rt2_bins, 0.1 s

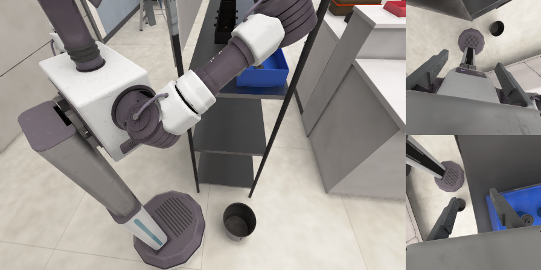R 545 -98 1294, -21 41 -89, 78 62 10, 67. L 308 33 1494, 0 0 -100, 0 -100 0, 104. Camera -52 -508 1718, 43 47 -77, 70 -71 -4

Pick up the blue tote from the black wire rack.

0 141 125 126 120 123 128 147 128 128 128 128 128 128 0
